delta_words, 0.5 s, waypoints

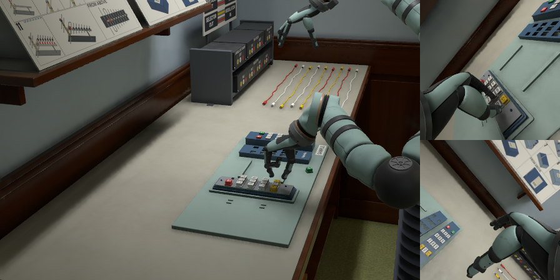R 243 334 1575, 0 100 0, -96 0 30, 81, tips 13 -10 103, 18 89 104, 3 90 105. L 149 567 1207, -3 100 2, 93 3 -36, 9, tips 13 -24 104, 13 -54 106, 6 -37 57. Base. Camera 1429, -1 37 93, 100 2 0

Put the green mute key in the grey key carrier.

R right 0 L right 59 up 4 away 74 cw 35 open 1t500500500i500498500m500500504 B500500500
